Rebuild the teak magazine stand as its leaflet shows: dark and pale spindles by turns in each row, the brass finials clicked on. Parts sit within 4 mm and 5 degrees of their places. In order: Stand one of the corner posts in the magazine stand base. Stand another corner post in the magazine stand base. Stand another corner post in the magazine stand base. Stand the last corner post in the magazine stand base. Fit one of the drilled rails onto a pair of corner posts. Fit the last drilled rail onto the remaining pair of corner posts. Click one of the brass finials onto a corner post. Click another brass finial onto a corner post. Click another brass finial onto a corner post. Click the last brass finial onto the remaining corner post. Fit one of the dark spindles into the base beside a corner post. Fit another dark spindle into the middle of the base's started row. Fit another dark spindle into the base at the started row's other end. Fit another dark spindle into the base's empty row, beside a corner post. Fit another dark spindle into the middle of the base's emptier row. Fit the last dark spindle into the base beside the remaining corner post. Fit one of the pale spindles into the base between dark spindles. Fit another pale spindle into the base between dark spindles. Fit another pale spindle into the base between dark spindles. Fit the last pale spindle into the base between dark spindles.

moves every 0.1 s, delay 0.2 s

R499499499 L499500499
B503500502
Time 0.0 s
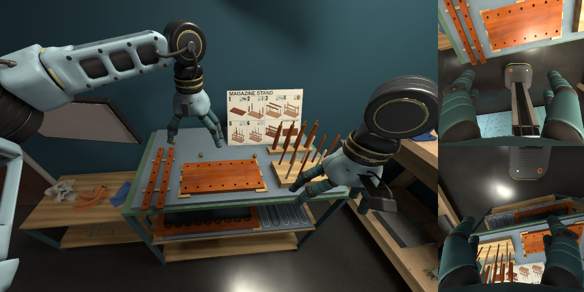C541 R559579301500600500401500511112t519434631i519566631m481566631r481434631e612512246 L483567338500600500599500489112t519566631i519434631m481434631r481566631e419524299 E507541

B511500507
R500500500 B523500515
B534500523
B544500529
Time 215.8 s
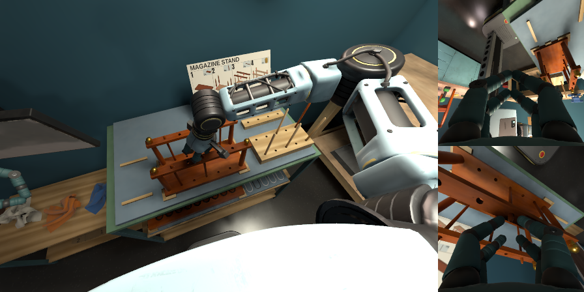C556 R483614322481597514437499422019t519483631i519518631m481516631r481484631e569546323 L388591276560579487522500598000t519508630i519495631m481493630r481506630e376547209 E484557

R518468509500503500500 Li500503498
R533473518500507500500
R547484526500512500500e543492485
R556493532500516500500
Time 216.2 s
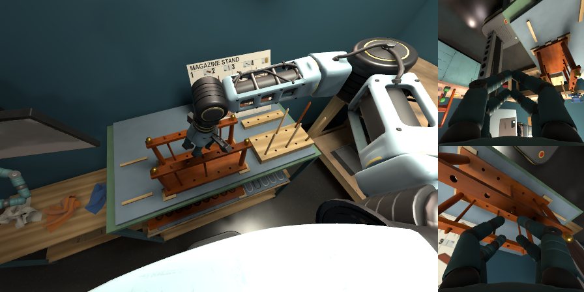C556 R487604324481597515436499423018t519483631i519517631m481517631r481484631e575542322 L389591276560579487522500598000t519508630i519495631m481493630r481506630e376547209 E484557

R559497534500520499500
R559498533500522499500
R558499532500523499500
R556499531499524499500
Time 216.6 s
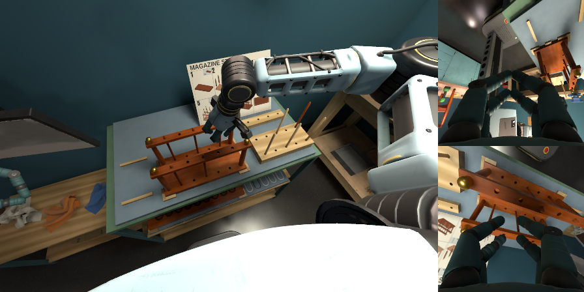C556 R504601335484597518422499437018t519483631i519517631m481517631r481483631e591542315 L388591276560579487522500598000t519508630i519495630m481493630r481506630e376547209 E484557

R554499530499524499500
R552499529499524499500
R551499528500524499500e518499483
R550499527500524499500
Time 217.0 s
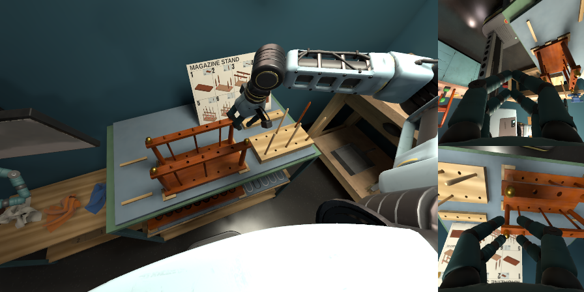C556 R523601347489597521408498461018t519483631i519517631m481517631r481483631e602544307 L388591276560579487522500598000t519508630i519495630m481493630r481506630e376547209 E484557

R550498526500524498500
R549498526500524499500
R549498526500524499500
R550498526500524499500
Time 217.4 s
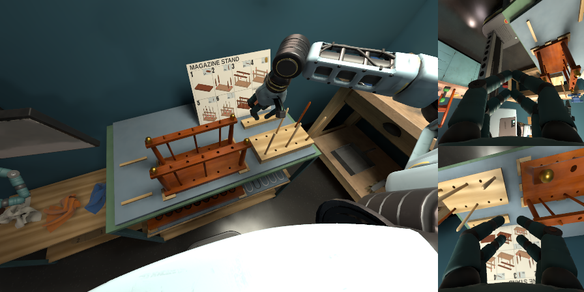C556 R538600355495597522401499485018t519483631i519517631m481517631r481483631e606543303 L388591276560579487522500598000t519508630i519495630m481493630r481506630e376547209 E484557

R551498526500524499500
R551498527500524499500
R552499527500524499500
R555498528500524499500
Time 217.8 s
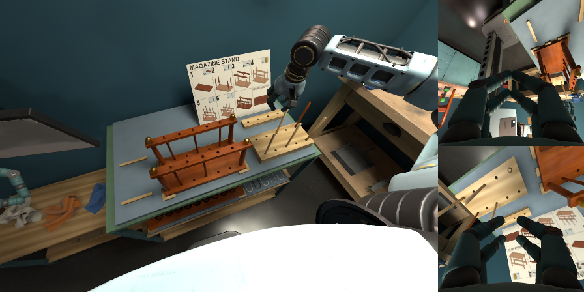C556 R557599366503598522401499517018t519483631i519517631m481517631r481483631e609545299 L388591276560579487522500598000t519508630i519495630m481493630r481506630e376547209 E484557

R557498529500523499500e497496503
R559497531500522499500
R559499532500521499500
R556506530501518499500
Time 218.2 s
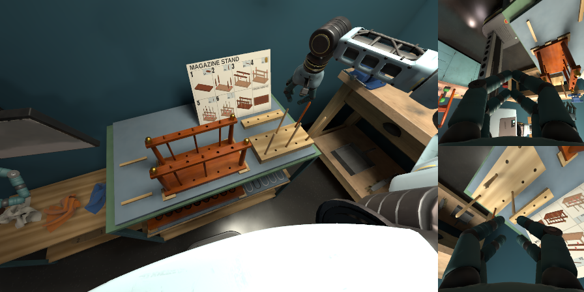C556 R573599375508598519409500541018t519483631i519517631m481517631r481483631e609545299 L388591276560579487522500598000t519508630i519495630m481493630r481506630e376547209 E484557

R550516527501514499500
R537530519501508499500
R523540512
R510538505
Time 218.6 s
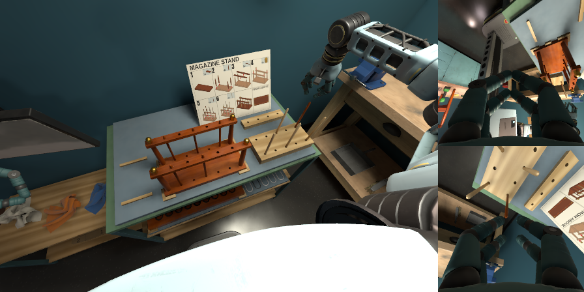C556 R594602387512598516421500561018t519483631i519517631m481517631r481483631e605545304 L388591276560579487522500598000t519508630i519495630m481493630r481506630e376547209 E484557

R504530502
R500518500
R500510499
hold
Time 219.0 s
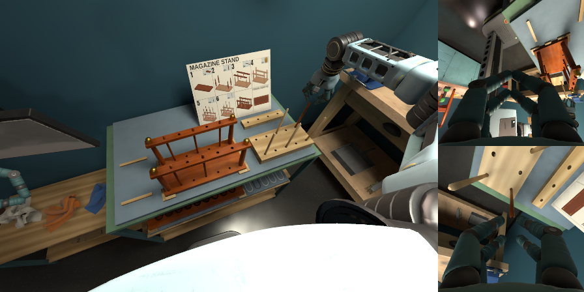C556 R599615389513598516422501563018t519483631i519517631m481517631r481483631e603549306 L388591276560579487522500598000t519508630i519495630m481493630r481506630e376547209 E484557

hold
R500500499
hold
hold
hold
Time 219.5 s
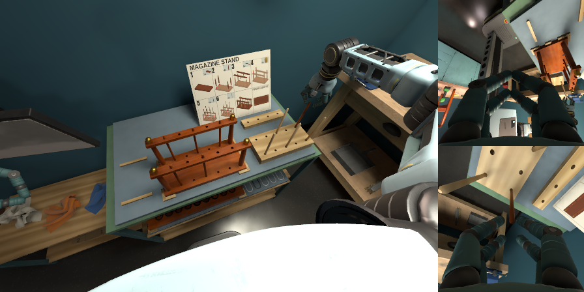C556 R599617389513598516422500562018t519483631i519517631m481517631r481483631e603549306 L388591276560579487522500598000t519508630i519495630m481493630r481506630e376547209 E484557

hold
R498499498
hold
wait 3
R500499500t500505500i500494500m500495500r500505500 Lr500496499
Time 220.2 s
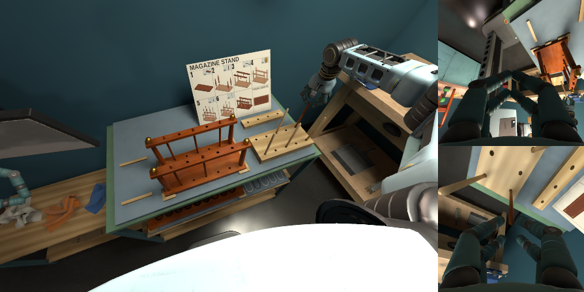C556 R598616389513598516422500562018t519483631i519517631m481517631r481483631e603549305 L388591276560579487522500598000t519508630i519495630m481493630r481506630e376547209 E484557

hold
R500499500t500505500r500505500
Rt500505500i500494500m500495500r500506500
Rt500505500i500494500m500495500r500505500
Rt500500499i500499500r500505500
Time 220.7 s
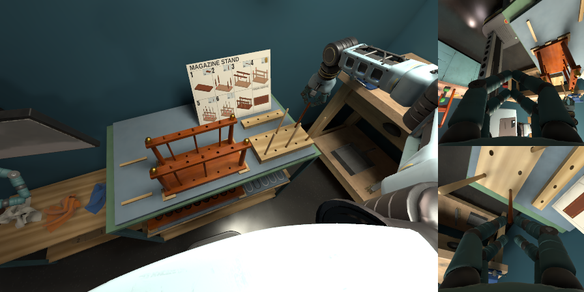C556 R598616389513598516422500562007t519488631i519511632m481512631r481489631e603549306 L388591276560579487522500598000t519508630i519495630m481493630r481506631e376547209 E484557

Rt500499500m500495500r500505500
Rm500495500r500504500
Rt500504499i500493497m500497498r500504498
Rt500508497i500488495m500493496r500508495
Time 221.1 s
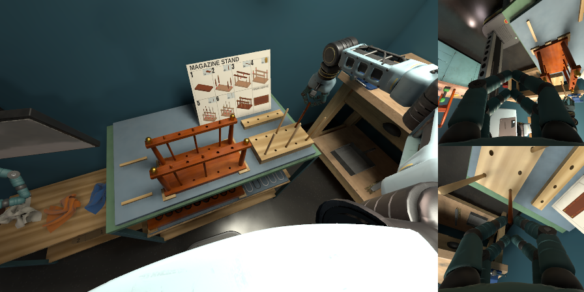C556 R598616390513598516422500562007t519487631i519511632m481507631r481493632e603549306 L388591276560579487522500598000t519508630i519495630m481493630r481506631e376547209 E484557

Rt500509497i500487495m500492495r500509495
R500498499
R500493499
R501484499t500507497
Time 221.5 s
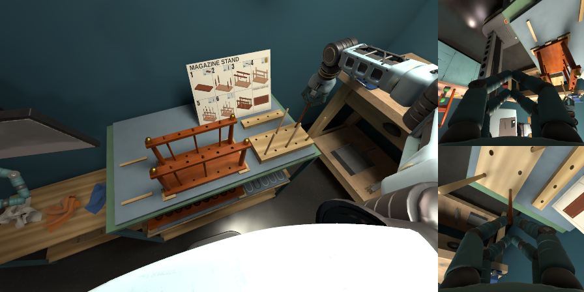C556 R598616389513598516422500562004t519489631i519509631m481507630r481495630e603549306 L388591276560579487522500598000t519508630i519495630m481493630r481506631e376547209 E484557

R501469500
R501455500
R500443500e498481501 Lr500497498
R500436500
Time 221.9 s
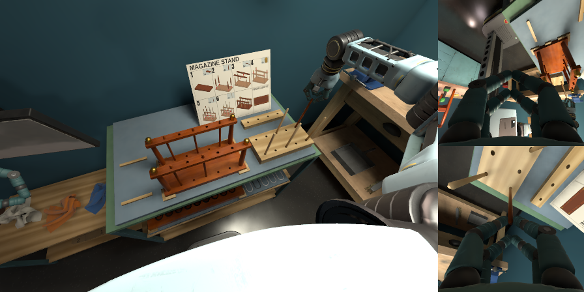C556 R598608390513598517422500562004t519489631i519510632m481507630r481495630e604547305 L388591276560579487522500598000t519508630i519495630m481493630r481506631e376547209 E484557

R498433499
R494433497 Li500504499
R486436491
R477441485500499500500
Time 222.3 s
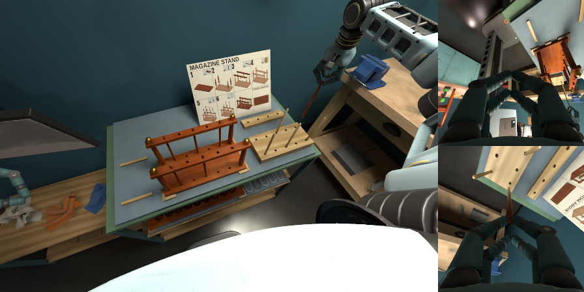C556 R598588390513598517422500562004t519489631i519510632m481507630r481495630e603542305 L388591276560579487522500598000t519508630i519495630m481493630r481506630e376547209 E484557

R465451477500495499500
R456461471500492499500
R449473466500488500500e506493492
R446483464499486500500e505494493
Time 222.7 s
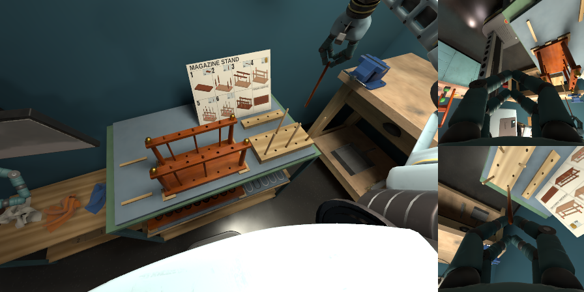C556 R587567383513597518419500559004t519489631i519510632m481507630r481495630e604536304 L388591276560579486522500598000t519508630i519495631m481493630r481506630e376547209 E484557

R444489463499484500500e503495495
R443492463499483500500e501495497
R443493463500482501500e498496501
R443493463500481501500
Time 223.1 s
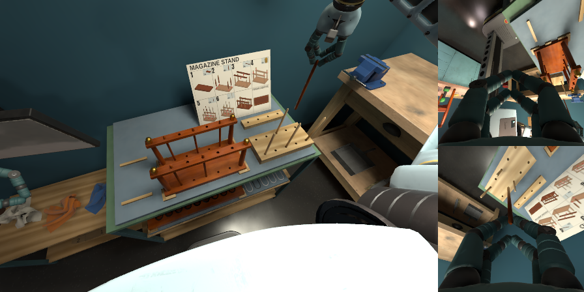C556 R568562371511597521410501543004t519489631i519510632m481507630r481495630e605534301 L388591276560579486522500598000t519508630i519495631m481493630r481506630e376547209 E484557

R443493462499481501500
R443493462499481501500
R443494462499481501500
R443494463500482501500e484488511 Li500503498
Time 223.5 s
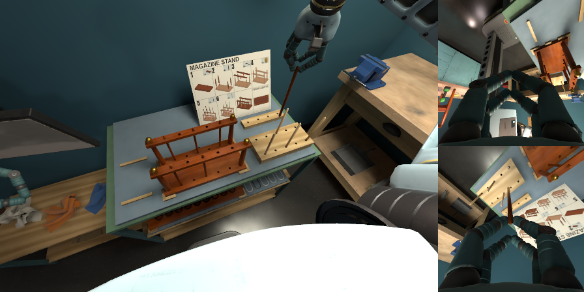C556 R549559359506597523403500523004t519489631i519510632m481507630r481495630e604532303 L388591276560579487522500598000t519508630i519495631m481493630r481506630e376547209 E484557

R443493462500483501500e479485513
R444493462500484501500e476484514
R445495462499485501500e473485515
R448498464499487501500e471486515
